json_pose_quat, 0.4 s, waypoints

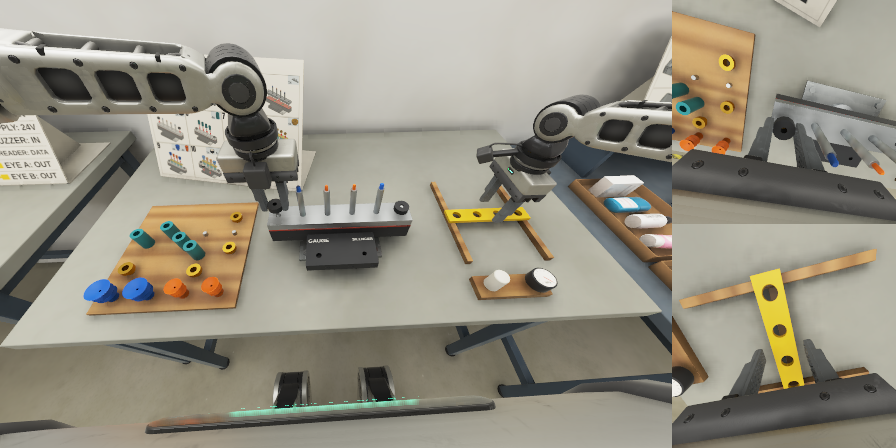R 447 -387 38, 0 0 -100, 100 0 0, 54. L 415 97 113, 0 0 -100, 0 -100 0, 28. Base. Head -3 52. Camera 115 -4 426, 61 -3 -79, -5 -100 0
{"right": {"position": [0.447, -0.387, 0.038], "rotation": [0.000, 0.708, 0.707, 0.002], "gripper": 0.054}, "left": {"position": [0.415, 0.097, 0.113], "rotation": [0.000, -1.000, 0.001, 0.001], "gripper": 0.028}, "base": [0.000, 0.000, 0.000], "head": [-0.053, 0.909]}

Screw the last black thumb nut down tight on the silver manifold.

{"left": {"position": [0.414, 0.097, 0.108], "rotation": [0.000, -1.000, 0.001, 0.000], "gripper": 0.019}, "head": [-0.053, 0.908]}
